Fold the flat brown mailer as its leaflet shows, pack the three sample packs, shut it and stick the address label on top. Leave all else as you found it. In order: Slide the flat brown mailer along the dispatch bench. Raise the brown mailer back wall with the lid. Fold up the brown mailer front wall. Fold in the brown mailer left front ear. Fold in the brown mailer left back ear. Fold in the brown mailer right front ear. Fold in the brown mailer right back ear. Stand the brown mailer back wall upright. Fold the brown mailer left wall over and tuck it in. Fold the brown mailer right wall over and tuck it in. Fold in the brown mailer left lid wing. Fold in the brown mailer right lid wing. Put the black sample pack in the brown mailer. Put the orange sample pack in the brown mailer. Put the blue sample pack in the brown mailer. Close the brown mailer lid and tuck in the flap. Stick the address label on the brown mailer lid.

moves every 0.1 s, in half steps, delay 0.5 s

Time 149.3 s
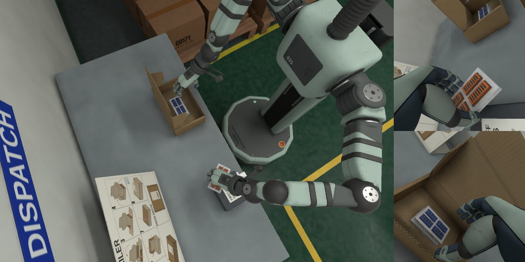C572 R497707362499600500413499451066t512500604i518579605m504579605r490579602e542599400 L527714274500600500589500455048t513493605i518432605m503432605r490432602e614653256

R502498504
R502498504
hold
L502500502
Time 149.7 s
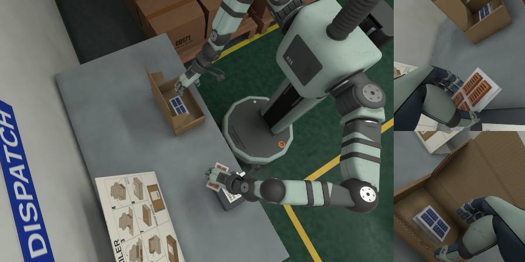C572 R497707362500600500413500451066t512500604i518579605m504579605r490579602e544598400 L526715274500600501589500455048t513493605i518432605m503432605r490432602e613653256

hold
hold
B499497501
B495487502
B491473503
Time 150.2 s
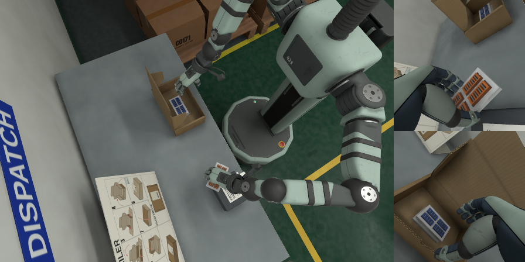C572 R497707362500600500413500451066t512500604i518579605m504579605r490579602e544598400 L526714274500600500589500455048t513493605i518432605m503432605r490432602e613653256

B486460505
B483451506
B481445507
B481445507
B482448507
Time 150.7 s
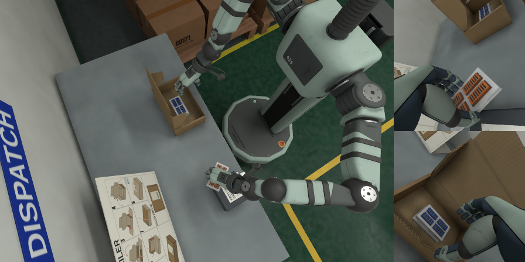C572 R497707363500600501413500451066t512500604i518579605m504579605r490579602e543598403 L526715275500600500589501455048t513493605i518432605m503432605r490432602e613653259

B485456506
Lm501506498r499502500 B489466504
B493479502
hold
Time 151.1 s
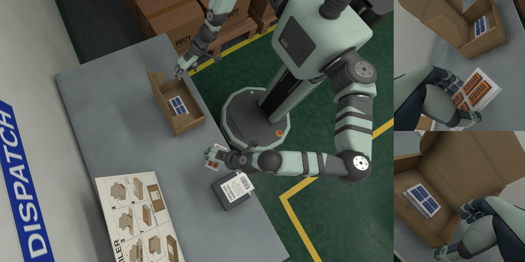C572 R495707384500600500414500449066t513500604i518579605m504579605r490579602e540597423 L525714297499600499590500456048t513493605i518432605m503432605r490432602e612653279

hold
L505500492502500500500
hold
hold
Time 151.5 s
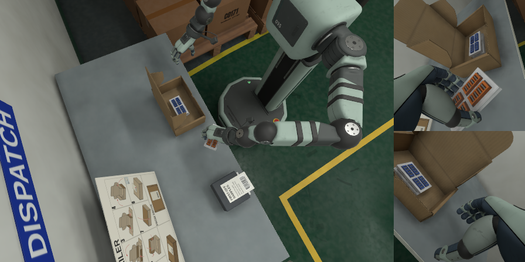C572 R492707402500600500415500448066t513500604i518579605m504579605r490579602e536598441 L523714315500600499591500458048t513493605i518432605m503432605r490432602e611653300

hold
hold
hold
L502500500
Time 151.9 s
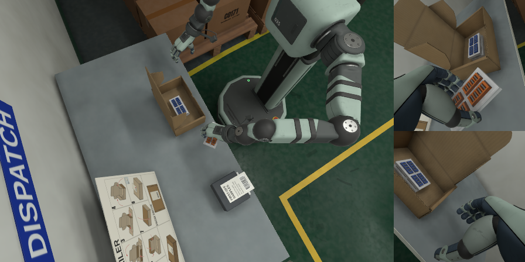C572 R491707402500600501415500448066t513500604i518579605m504579605r490579602e536598443 L523715316500600500591500458048t513493605i518432605m503432605r489432602e611653302

hold
L497498512
L481496539500496500500
L464496567500490500500
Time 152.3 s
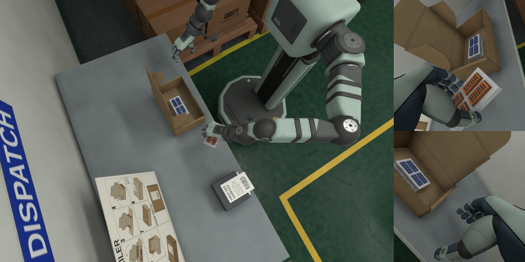C572 R491707403500600500415500448066t513500604i518579605m504579605r490579602e536598443 L523714317500600500591500458048t513493605i518432605m503432605r489432602e611653302

L454500591500486500500t500480497m500505499r501503500
L446502602500482500500e430508524
L438506601500480500500e417510537
L430512595500480500500e404510548
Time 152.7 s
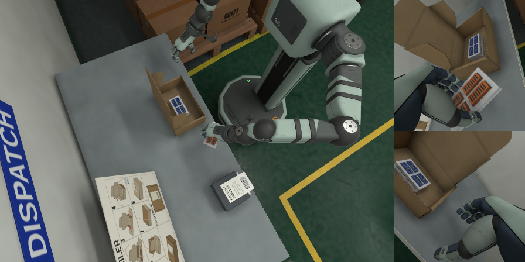C572 R491707403500600500415500448066t513500604i518579605m504579605r490579602e536598443 L523715317500600500591500458048t513493605i518432605m503432605r489432602e611653302

L419516586498482500500e399512560
L414516573500486500500
L421514556500492500500
L437510537
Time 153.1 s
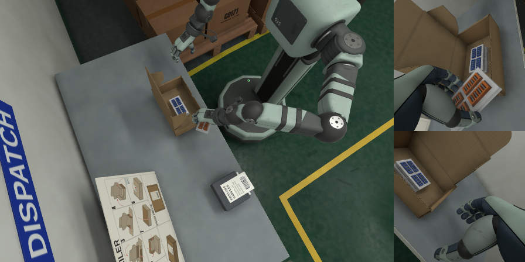C572 R491707403500600500415500448066t513500604i518579605m504579605r490579602e536597443 L513715334500600500595500467048t513493605i518432605m503432605r490432602e600653305

L469504516
L494500504500500502500
hold
L504498500
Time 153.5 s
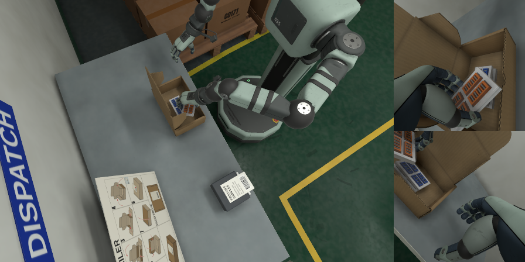C572 R491707403500600500415500448066t513500604i518579605m504579605r490579602e536597443 L496718352501600500598499480048t513493604i518432605m503432605r490432603e580655318

hold
hold
L502514500
L502536500
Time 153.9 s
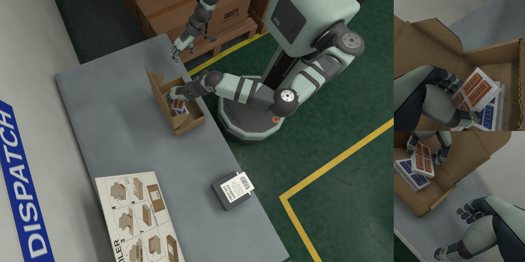C572 R491707403500600500415500448066t513500604i518579605m504579605r490579602e536597443 L487720357501600500598499482048t513493604i518432605m503432605r490432603e572655325

L502550500
L502552500
L502544500
L502532500
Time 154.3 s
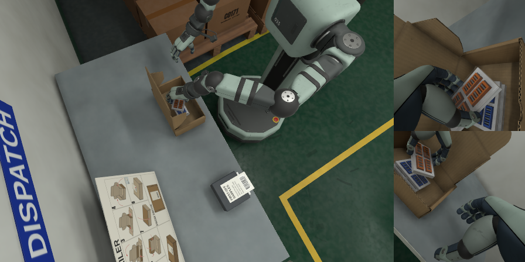C572 R491707403500600500415500448066t513500604i518579605m504579605r490579602e536597443 L487720357500600500598500482048t513493604i518432605m503432605r490432603e572655325

L502516500e502518502
hold
hold
hold
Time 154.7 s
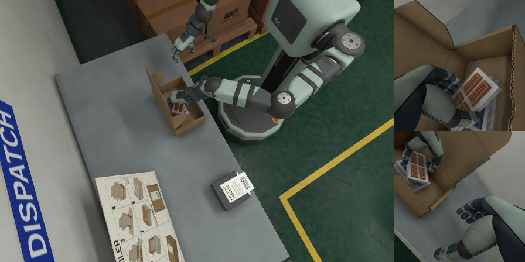C572 R491707403500600500415500448066t513500604i518579605m504579605r490579602e536597443 L487730357500600500598500481048t513493604i518432605m503432605r490432603e572660326

hold
hold
R496504496494484502500 L502498500t500487499i500507499m500503500r500502500
R489508491488468503500t500502500i500497500m500498500r500499500 Lt500497500i500502500m500501500r500501500
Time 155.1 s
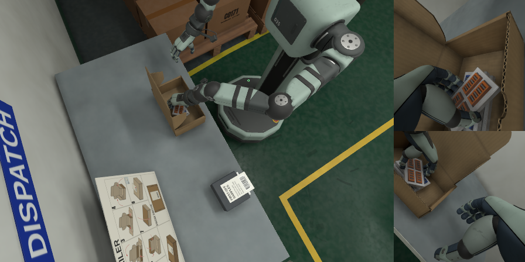C572 R491707403500600500415500448066t513500604i518579605m504579605r490579602e536598443 L487734357500600500598500482048t513493604i518432605m503432605r490432603e572664326

R485512491484458505500t500503500i500498500m500499500r500497500 L502496502t500501500i500499500m500499500r500499500
R483512491484452505500t501514501i500492501m500496500
R481510488482452505500t500502500i500499500m500498500 L502494502
R483510487482452505500t500508500i500494500m500497500r500496500 L502492500t500499500i500499500m500499500r500499500
R483510487481450507500t499497499i500500499m500499500r500499500 L502480500t500503500i500497500m500497500r500496500
R483508487481450507500t500501500i500499500m500499500r500498500 L504464500t500507500i500491500m500493500r500491500
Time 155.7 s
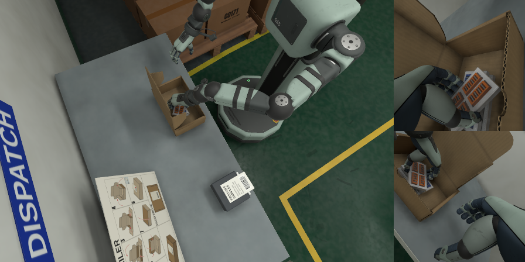C572 R490708402499600496422497438066t513500604i518578605m504578605r490579602e532599448 L487734357500600500598500482049t513493604i518432605m503432605r490432603e572664326

R483508487481450507500t500498500m500498500 L504430498502498506500m500492500r500491500
R483510487482450505500t500501500i500497500 L504400496501498514500t500499500i500498500m500498500r500498500
R483510487482452505500t500502500m500495500r500496500e478544504 L507394493503498534500t500497500m501500500r500501499e546478454
R481512484482452505500t500505500m500499500r500494500e464584497 L509398489506496553500t500499500i500501500m500502500r500500499e571506438
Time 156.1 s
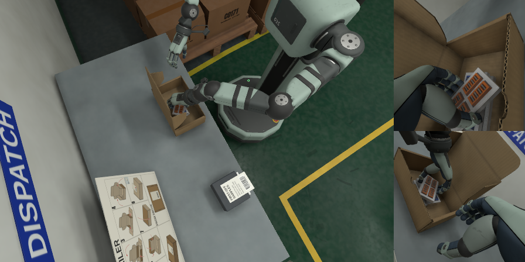C572 R486711399500598483448485416055t513507605i518573605m504575605r490575602e519608460 L487733357500600500598500481052t513495604i518430605m503430605r490431603e572663326

R482514480482450505500t501519497i500490499m500495499 L512402481507492561500t500497500i500503500m500503500r500502500e579520436
R481518484482452505500t500501500i500497500m500498500r500499500 L510402477507492563500t500495500i500502500m500501500r500505500
R483516487484458505500t500499500i500498500m500495500r500497500 L506402478505494561500t500481499i499509500m500505500r500506500
R485520489488464505500t500501500i500498500m500499500r500495500 L503406482505494557500t500499500i500501500m500503500r500502500
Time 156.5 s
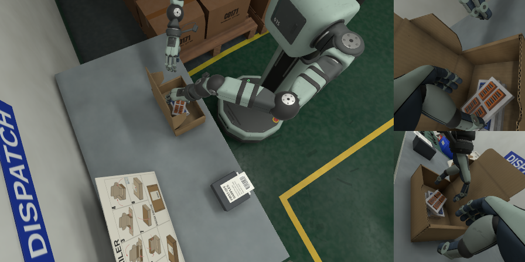C572 R481713395505595470484471406053t513507605i518572605m504573605r490574602e510621465 L487719357495600500598505482064t513500605i518423606m503423605r490422603e574656322

R487520489490474503500t501514498i500492500m500497500 L495410484506494553500t499500500i500503500m500505500r500503500e529532488
R491522493494486502500t500501500i500498500r500498500 L485414483506494551500t500501500i500504500m500505500r500505500e508532499
R494524498498494502500t500501500i500499500 L471422484504494550500t500496500m500505500e485534511
R500524498t499493501i500503500m500497500 L455426484504494552500i500505500m500505500r500505500
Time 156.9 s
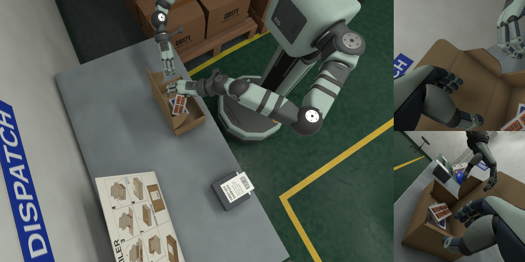C572 R477716391514591461519459411035t513519604i518564605m504569605r490568602e503640464 L487697353454589503588546488057t513496605i518426606m503426605r490426602e590658310

R504526500 L433436483506494555500t500496500i500505500m500505500r500505500
R504526502 L421452480506494555500t500496500
R504522502 L443486485503496538500t500490499i500506499
R504520502 L474516494501498518500t500499500i500501500
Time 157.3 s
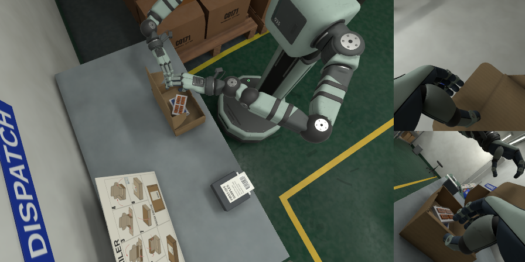C572 R474721389520588458537453420028t513522604i518560605m504566605r490564602e502662462 L484677350424565504564576494047t513491605i518431606m503431605r490431602e598663307

R506518500m499497501 L492520495t500501500
Rm499496501 L498510496t500503500
Rm499495501 Lt500501500
Ri500497501m499495501
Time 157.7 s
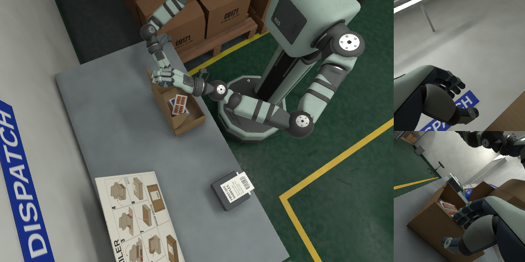C572 R474726389520588457538453421035t512516604i518563605m504564605r490564602e503669460 L470662346405531502531595499036t513486605i517437606m504437605r490437602e586670314

Rm499494501
hold
Ri500497500m499493501 L498502496
hold
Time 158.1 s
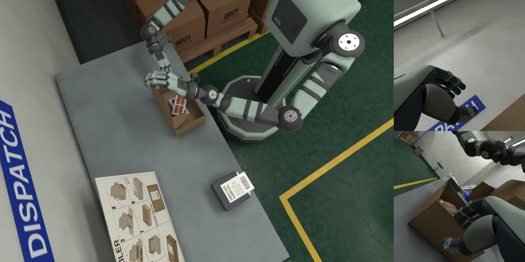C572 R473727389520587456538452421037t512516605i518565605m504566605r490564602e504671460 L467664345403523501523597499033t513483604i517438606m504438605r490437602e582674318

Rm499493501 L500502496
Ri500498499
Rm499492500
hold
L498502500
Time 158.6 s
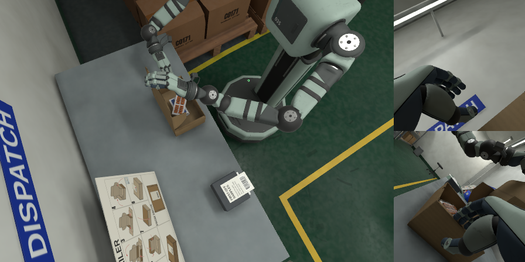C572 R474726389520587456538451422036t512515605i518564606m503566605r490564602e504671460 L467664345403523501523597499033t513484604i517438606m504438605r490437602e582674319

Rm500492500 L496510500
L496518502
L498524502
Ri500499500 L504522504500500502500
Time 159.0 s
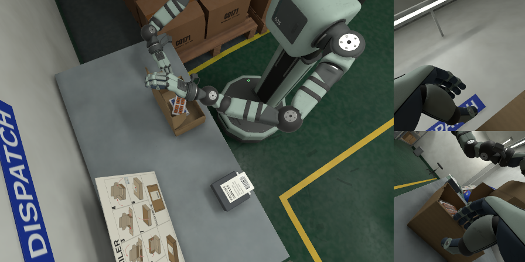C572 R474726389520587455538451422036t512515605i518563605m503565605r490564602e504671460 L467664344403523501523597499033t513484604i517438606m504438605r490437602e582674318

Rm500491500 L515518511500500504500
L523516516502500506500e512524501
L525514514500500506500t501507501
L525512514499500508500t501510501
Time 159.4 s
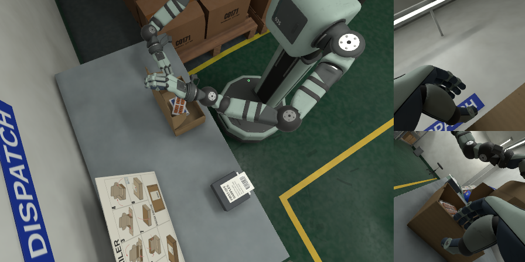C572 R474726389520587455538451422035t512515605i518563605m503565605r490564602e504671460 L466666345403523501523597500033t513484604i517438606m504438605r490437602e582675319

L527514514499500508500t501511501
Ri500501500 L527514516501500508500t501512501
R504520500 L525516516501500508500t501513501
Rm500491499 L525520516499500508500t501514501
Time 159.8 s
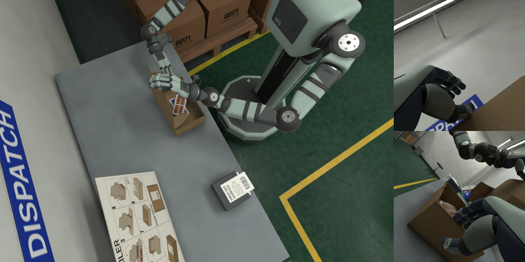C572 R474726389520587455538451422035t512515605i518562605m503564605r490564602e504671460 L470668346402519501519598500026t512477604i517438606m504438605r490437602e583678319

L523524516499500508500t501515501
L523530514499500508500t501515500
Rm500491499 L521536514500500506500t501516500
L515546511500500506500t501518500
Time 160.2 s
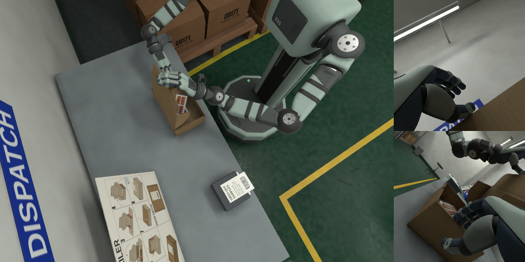C572 R474726389520587455538451422035t512515605i518562605m503564606r490564602e504672460 L476669349401513501513599500027t512478604i517438606m504438605r490437602e585681319

L507554509t500520501
L500562506t500523501e507536519
L498554504t500519500
L498542502500502496500t500513499i500498500m500498500r500499500
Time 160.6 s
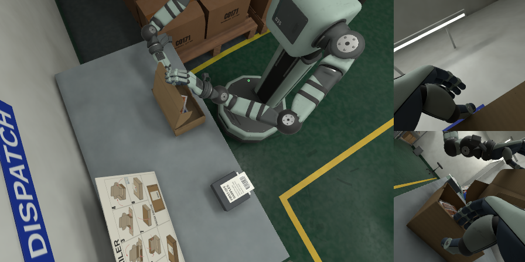C572 R474726389520587455538451422035t512515605i518563605m503564605r490564602e504672460 L482670352400506501506600500027t513478604i517438606m504438605r490437602e587685320

L496526500499502488500t500509498i500497500m500497500r500497500
L492512495498502480500t500508498i500494500m500494500r500494500
L489500491499504468500t499506499
L487496491502506456500t498507499i500494500m500495500r500494500
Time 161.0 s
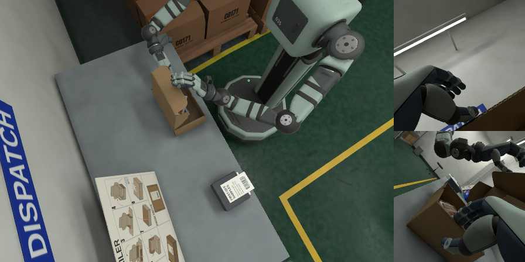C572 R474726389520587455538451422035t512515605i518563605m503563605r490564602e504672460 L485678354400504501504600500037t513488605i517438606m504438605r490437602e588690322

L485496489506506450500t497505499
Rm500491500 L483500489508504447500t497507499i500495500m500495500r500495500e517432463
L481506490515504443500t497506499e510434473
L479512490521506441500t497509499i500495500m500495500r500495500e497434484
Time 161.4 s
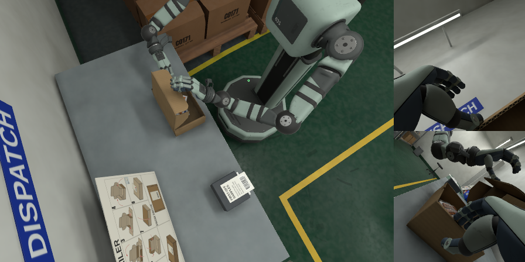C572 R474726389520587455538451422035t512515605i518563605m503564605r490564602e504672460 L484684354401512502512599499049t515497604i518435606m503435605r490434602e589690321

L475518486525506440500t497509499m500496500e482438497
L473524484529504438500t497508499e471448508
L477530486535500439500t496505499e460458519
Rm500490499 L481532486535498443500t497497501i500501500m500501500r500501500e452464528
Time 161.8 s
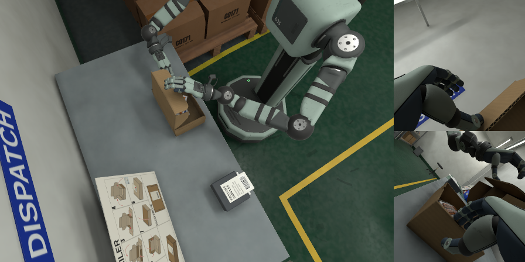C572 R474726389520587455538451422035t512515605i518563605m503564605r490564602e504672460 L481684353411545507545589502056t514497603i518429606m503429605r490428602e593676312

L487532489528498452500t498492502i500502500m500502500e460478527
L493530491521498468500t499481501i500507500m500505500r500504500
L498524496t500468497i500515499m500509499
L504518502t500469495i500516499m500509499r500505500
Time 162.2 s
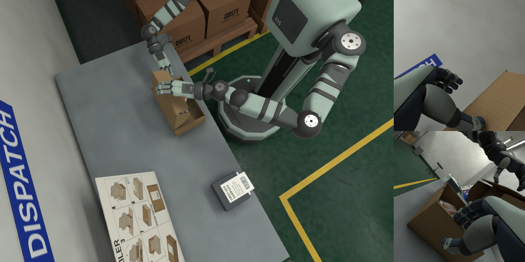C572 R474726389520587455538451422036t512515605i518563605m503564605r490564602e504672460 L477688351438576522579560514065t514502603i518424606m503424605r490424602e590664311

L510510505t498504500i500499500m500502500r500504500
L515508507t497510501i500499500m500500501r500502500
L517508507498500502500t497510501i500501500m500502501r500506500
L517506509t497502500i500501500m500499500r500501500
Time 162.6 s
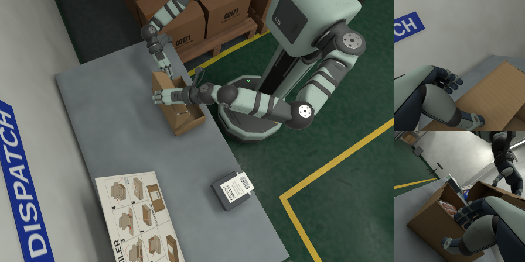C572 R474726389520587455538451422035t512515605i518563605m503564605r490564602e504672460 L475694348466585539593525525057t514496605i518427606m503426605r490425602e582658316

L515506507t498492499i500505500m500501500r500503500
L512506505498502502500t499483497i500509499m500503499r500505500
Lt500478495i499513498m500505499
Lt499483496i499511498
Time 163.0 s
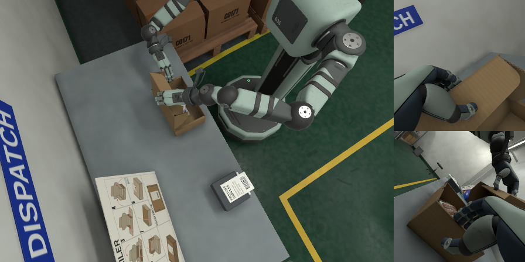C572 R474726389520587455538451422035t512515605i518563605m503564605r490564602e504672460 L477696349467585540594524526038t515483604i518432606m503432605r490430602e583659315

Lt498491498m500503500r500504500
Lt497499500i500507499r500504500
Lt497502501i500505500m500501501
L506506500498500504500t499501500i500503500m500499500r500501500
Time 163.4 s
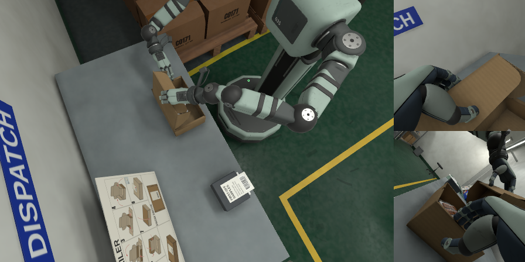C572 R474726389520587455538451422035t512515605i518563605m503564605r490564602e504672460 L480696351466585540593525526036t515482604i518433606m503434605r490434602e585660313

Rm500490499 L520514506495500512500t500499500i500499500m500499500r500498500
L531524509495500518500r500497500
L539532513495500518500t499500500i500499500m500499500r500497500
Rm500489499 L541540515495500516500
